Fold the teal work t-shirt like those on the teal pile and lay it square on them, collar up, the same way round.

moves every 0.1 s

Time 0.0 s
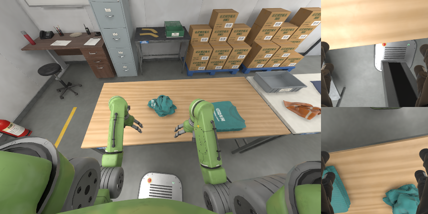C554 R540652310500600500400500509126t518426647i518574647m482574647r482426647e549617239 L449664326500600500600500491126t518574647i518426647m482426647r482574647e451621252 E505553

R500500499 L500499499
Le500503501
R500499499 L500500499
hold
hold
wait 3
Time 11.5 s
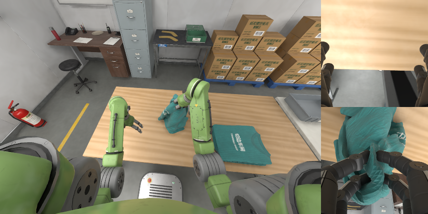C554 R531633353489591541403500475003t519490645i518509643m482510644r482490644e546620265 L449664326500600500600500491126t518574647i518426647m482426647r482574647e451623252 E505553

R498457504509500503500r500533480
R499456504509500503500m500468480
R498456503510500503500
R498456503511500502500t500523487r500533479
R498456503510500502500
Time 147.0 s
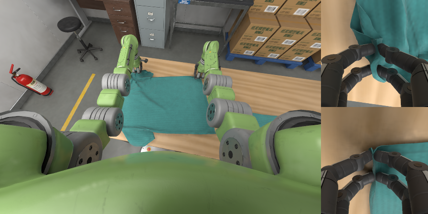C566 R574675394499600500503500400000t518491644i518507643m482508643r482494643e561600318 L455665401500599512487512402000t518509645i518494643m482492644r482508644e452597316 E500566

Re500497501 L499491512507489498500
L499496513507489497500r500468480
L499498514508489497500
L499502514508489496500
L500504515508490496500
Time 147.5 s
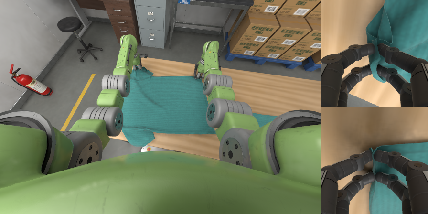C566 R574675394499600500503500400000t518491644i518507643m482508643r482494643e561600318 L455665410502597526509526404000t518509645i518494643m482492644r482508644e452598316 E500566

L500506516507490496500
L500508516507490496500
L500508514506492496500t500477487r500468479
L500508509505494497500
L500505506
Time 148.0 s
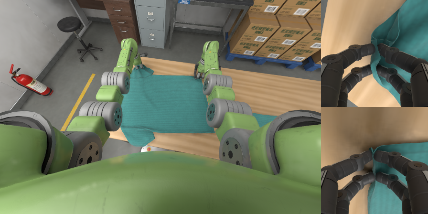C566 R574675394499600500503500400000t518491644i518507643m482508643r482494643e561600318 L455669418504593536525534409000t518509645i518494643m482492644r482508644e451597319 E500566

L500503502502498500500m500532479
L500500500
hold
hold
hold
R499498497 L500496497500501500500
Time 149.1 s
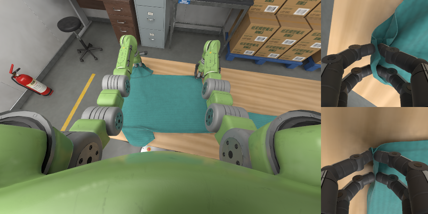C566 R574672392500600503503503400000t518491644i518507643m482508643r482494643e561604315 L455661416502593536515535408000t518509645i518494643m482492644r482508644e451599316 E500566

R499488491503500500500 L500474481499510505500
R500489490502500500500 L500477478498509504500e500509488
R500491491502500500500 L499480476498508503500
R500492490502500500500 L499483474498508503500
R499493489502500500500 L499486472499508503500
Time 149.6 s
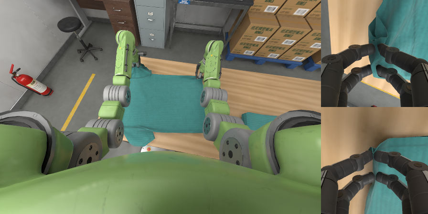C566 R574667388500600507503507400000t518491644i518507643m482508643r482494643e560611308 L455650404502594534497534406000t518509645i518494643m482492644r482508644e452605307 E500566

R499494489 L500488471499508503500
R500494488501500500500 L500491470498507503500
R500494488502500500500 L500492470498507502500
R500496488 L499493469498507502500
R499496488502500500500 L499494469498506502500
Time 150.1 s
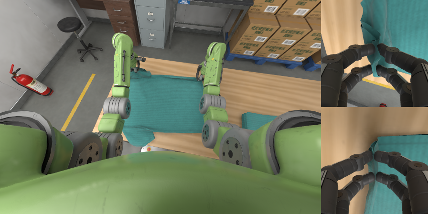C566 R574665382500599510503510401000t518491644i518507643m482508643r482494643e560616302 L455645388501595532483532407000t518509645i518494643m482492644r482508644e452611295 E500566

R499497489 L500496469498506502500
R500498488501500500500 L500498468498507502500
R500498488502500500500 L499500468499507502500
R500500488 L499502469499507502500
R499500488501500500500 L500504469498507502500
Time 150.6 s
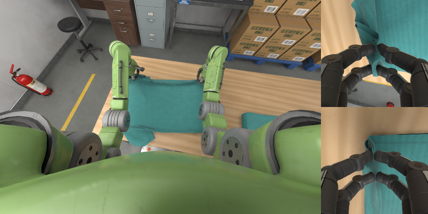C566 R574664376500599514503514401000t518491644i518507643m482508643r482494643e559620295 L455645371502595531470530409000t518509645i518494643m482492644r482508644e451616282 E500566

R499500488501500500500 L500505469498507503500
R500500489502500500500 L499506469498506503500
R500501489502500500500 L500507470498506502500e499510477
R500502489502500500500 L500509470498507502500e499510477
R500502489e499503495 L500510471499508502500e499510477
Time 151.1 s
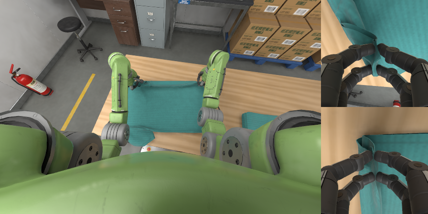C566 R574664371500599517503517402000t518491644i518507643m482508643r482494643e558624289 L455648355501596529457526414000t518509645i518494643m482492644r482508644e451620268 E500566

R500503489502500500500 L500512472499508502500
R499505490 L500515473498508502500
R499506491502500500500 L499518475498509502500
R500507492502500500500 L499521478498509503500
R500509492503500500500t500522488 L500524481498509503500
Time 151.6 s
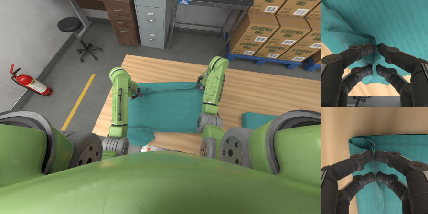C566 R574668367500598521503521402000t518491644i518507643m482508643r482494643e557628282 L455658342501597526442522421000t518509645i518494643m482492644r482508644e450625255 E500566

R500509494503500500500 L500525484498510503500
R500508495502500500500 L499522489499509502500
R500506497502500500500m500469481 L500518493499507501500
R499505498 L500513496499504501500
R500503498 L500507497500502501500
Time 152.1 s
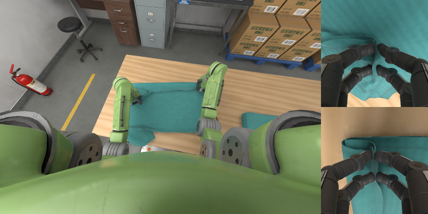C566 R574672365500597524503524403000t518491644i518507643m482508644r482494643e556631278 L455668337501597524432518429000t518509645i518494643m482492644r482508644e450629249 E500566

Rr500530480 L500503498
R500499499
hold
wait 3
L499499500
L499500501
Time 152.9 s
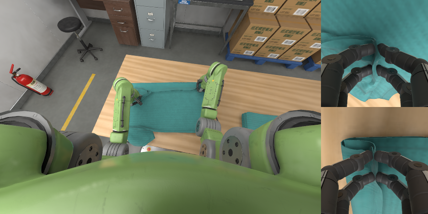C566 R574672365500597524503524403000t518491644i518507643m482508644r482494643e556631278 L455669337501597524432518429000t518509645i518494643m482492644r482508644e450630248 E500566

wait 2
L500499499
hold
L500500498
R500500497
R500500494 L500501497
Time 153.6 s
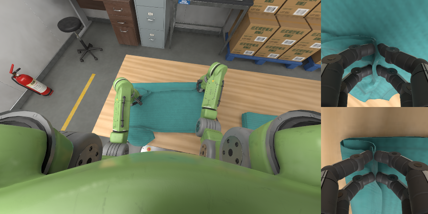C566 R574672364500597524503524403000t518491644i518507643m482508644r482494643e556631277 L455669337501597524432518429000t518509645i518494643m482492644r482508644e450630248 E500566

R500500490 L500503495
R499500488 L501504493
R499500488 L501504492
R500500490 L500503494
R500500493 L500502496
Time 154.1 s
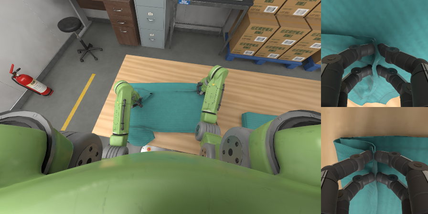C566 R574672359500597524503524403000t518491644i518507643m482508644r482494643e556633273 L456671335501597524432518429000t518509645i518494643m482492644r482508644e450630245 E500566

hold
R500500498
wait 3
Rt500521488i500472483m500470481r500529481 Lt500478487i500529482m500531480r500469480
Rt500512494i500483492m500482491r500517491 Lt500487494i500517491m500519490r500481490
Rt500497500i500502501m500501500r500497500 Lt500502499i500498500m500499499r500501499
Rt500488502i500514504m500513503r500486503 Lt500511502i500486503m500487502r500513502
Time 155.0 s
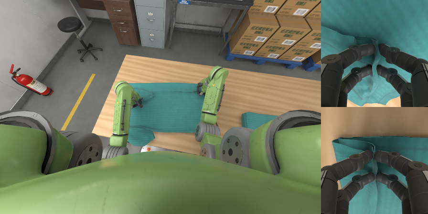C566 R574673358500597524503524403002t518489644i518507643m482508644r482492644e555633272 L456671334501597524432518429002t518511645i518493643m482491644r482508644e450630245 E500566

Rt500487502i500516504m500515503r500484503 Lt500512502i500483504m500485503r500515503
Rt500490502r500486503 Lt500510502r500514503
Rt500497501i500505501m500505501r500494501 Lt500503500i500494501m500495501r500505501
Rm500501500r500499500 Li500499500
hold
Li500501500
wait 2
R499499497t500499500i500501500m500501500r500499500 L501499497t500501501i500499500m500499500r500501500
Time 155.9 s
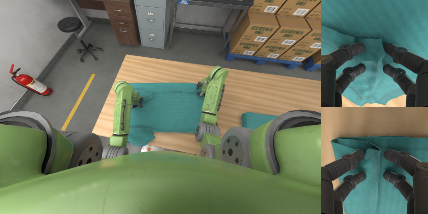C566 R574673358500597524503524403027t518479647i518521647m482521647r482478646e555633272 L456671334501597524432518429026t518521646i518479647m482479647r482522647e450630245 E500566

R499499494t500498500i500503500m500503500r500498500 L503499494t500503501i500497500m500497500r500503500
R499499490t500496500i500504500m500504500r500496500 L506499491t500504500i500496500m500496500
R500498485t500498500i500502500m500502500r500498500 L508497487t500502500i500498500m500498500r500502500
R501496479t500495500i500505500m500505500r500495500 L507494482t500504500i500495500m500496500r500504500
R502492476t500498500i500502500m500502500r500498500 L504491479t500502500i500497500m500498500r500502500
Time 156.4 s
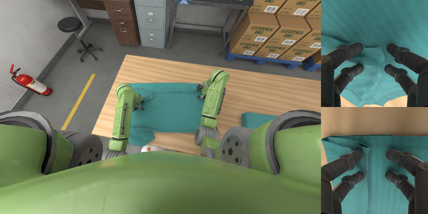C566 R574672352500597524503524403034t518475647i518525647m482525647r482475647e554634266 L459670329501597524432518429034t518525647i518475647m482475647r482525647e449629239 E500566

R504487477t500497500i500504500m500504500r500496500 L500487480t500504500i500496500m500496500r500504500
R506484480r500498500 L497483483t500502500
R508481484500500500500 L495481486
R508478486t500499500r500499500 L494479489t500501500
R509477488 L493479491
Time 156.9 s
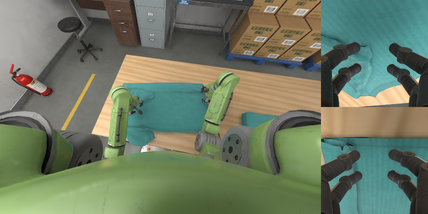C566 R578662342500597525503525403041t518472647i518529647m482529647r482471647e554632260 L457661320501597524432518429041t518528647i518471647m482471647r482529647e448626233 E500566

R509476490 L493478493e502496500
R509475492 L492478495
R509476494 L491478497
R508480496 L492482498
R506484497 L493485498
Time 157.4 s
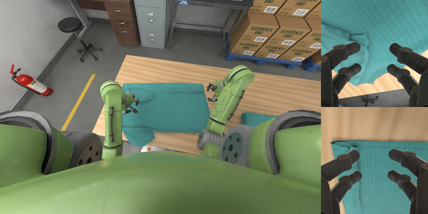C566 R583650339500597525503525403042t518471647i518529647m482529647r482471647e556627262 L453650318501597524432518429042t518529647i518471647m482471647r482529647e449623234 E500566

R504489498 L495490499
R502493499 L497494499
R501496499
hold
hold
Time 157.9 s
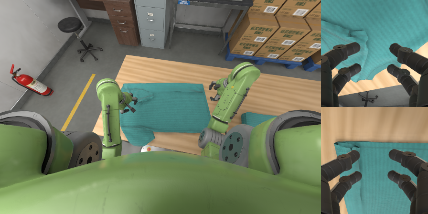C566 R584647338500597524503524403042t518471647i518529647m482529647r482471647e556625263 L452647318501597524432518429042t518529647i518471647m482471647r482529647e450621234 E500566

hold
B497500500
B486500500
B472500500
B458500500
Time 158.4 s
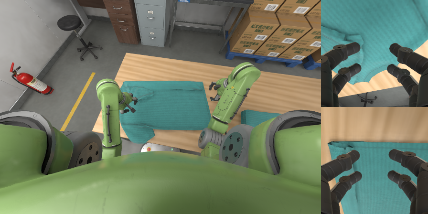C567 R584648336500597524503524403042t518471647i518529647m482529647r482471647e556625261 L452648316501597523432517429042t518529647i518471647m482471647r482529647e450621233 E500566

B448500500
B443500501
B441500501
B444500501
B452500500
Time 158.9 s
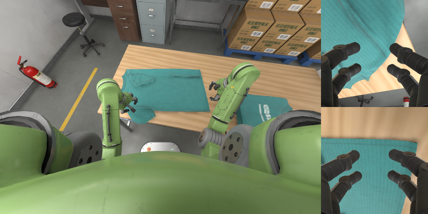C566 R584647339500597525503525403042t518471647i518529647m482529647r482471647e556625267 L452647319501597524432518429042t518529647i518471647m482471647r482529647e450621238 E500566

L500500503 B463500500
B475500500
B489500500
hold
hold
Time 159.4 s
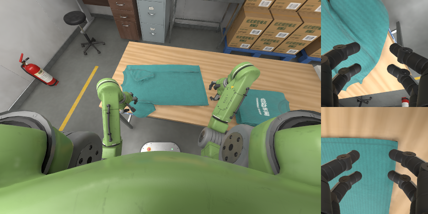C566 R584647339500597525503525403042t518471647i518529647m482529647r482471647e556625264 L452647319501597524432518429042t518529647i518471647m482471647r482529647e450621235 E500566

hold
hold
hold
hold
hold
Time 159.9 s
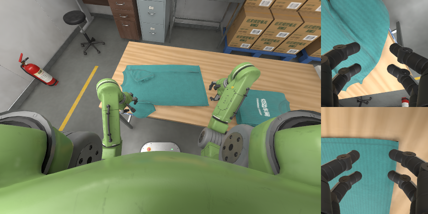C566 R584647338500597525503525403042t518471647i518529647m482529647r482471647e556625263 L452647318501597524432518429042t518529647i518471647m482471647r482529647e450621235 E500566

hold
hold
R499501500 L500501500500499500500
R499502498499500500500 L500502499499497500500
R499503497498500500500 L500504500498494499500
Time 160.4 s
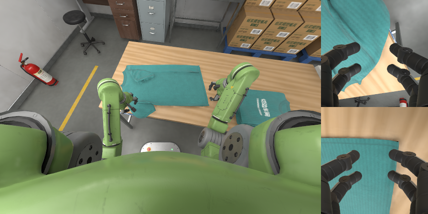C566 R584648338500597523503523403042t518471647i518529647m482529647r482471647e556625263 L452648318500597523434517427042t518529647i518471647m482471647r482529647e449621235 E500566

R498505498497501500500t500501500i500499500m500499500r500501500 L501506501498492499500t500499500i500501500m500501500r500499500
R498509498496501500500 L502508503497489499500
R497511498496500500500i500498500 L502510503496487499500m500502500r500498500
R497511498496500500500i500499500 L502511503495486498500t500499500m500501500r500499500
R497511498495501500500t500501500m500499500r500501500 L502511503496485498500t500499500i500502500m500502500r500498500
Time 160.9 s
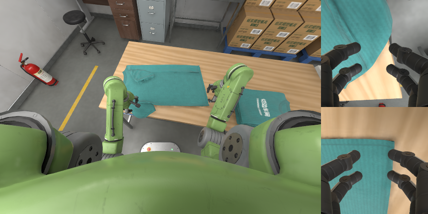C566 R583653337500599516502516401039t518472647i518528647m482528647r482472647e556625263 L453653320498599515453513412040t518528647i518472647m482472647r482528647e449620238 E500566

R497511497495501500500 L502511503496485498500t500499500i500501500m500501500r500499500
R497511497495501500500t500501500i500498500m500499500r500501500 L502511503496485498500
R497512497495501500500i500499500 L502511503496486498500t500499500i500501500
R496511498496500500500t500501500i500498500m500499500r500501500 L502511503496486499500m500502500r500498500
R497511498496500500500i500500499 L502511503495485499500t500499500m500501500r500499500
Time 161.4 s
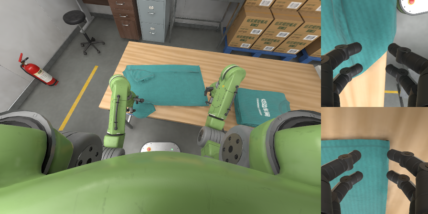C566 R581660336500600507501507400037t518474647i518526647m482527647r482473647e556625265 L454660322498600506480505402037t518527647i518474647m482474647r482526647e450618243 E500566

R497511497495501500500 L502510503496486498500t500499500i500501500m500502500r500499500
R497510497496501500500 L501509503497488498500t500499500m500501500
R498507498497500500500m500499500r500501500 L501507502497491499500
R499504499498500500500i500500501 L501504500498494499500
R499501499 L500502500499496499500
